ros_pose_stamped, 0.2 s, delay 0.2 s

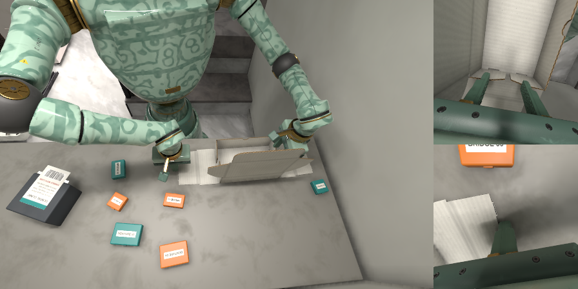R 416 -94 12, 0 0 -100, -31 -95 0, 0. L 532 243 75, -1 -9 -100, -94 35 -2, 58. Base. Camera 710 -129 685, -41 27 -87, 42 90 8
right_pose: {position: {x: 0.4162, y: -0.0943, z: 0.0120}, orientation: {x: 0.987, y: -0.158, z: 0.001, w: 0.002}}
right_gripper: {position: 0.0000}
left_pose: {position: {x: 0.5321, y: 0.2431, z: 0.0752}, orientation: {x: 0.570, y: -0.821, z: 0.034, w: 0.032}}
left_gripper: {position: 0.0580}
base: {forward: 0.0000, left: 0.0000, turn_left: 0.000}

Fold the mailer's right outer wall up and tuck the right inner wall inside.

right_pose: {position: {x: 0.4207, y: -0.0833, z: 0.0216}, orientation: {x: 0.987, y: -0.159, z: 0.001, w: 0.001}}
left_pose: {position: {x: 0.5330, y: 0.2431, z: 0.0675}, orientation: {x: 0.570, y: -0.820, z: 0.031, w: 0.037}}
left_gripper: {position: 0.0583}
base: {forward: 0.0000, left: -0.0001, turn_left: -0.001}
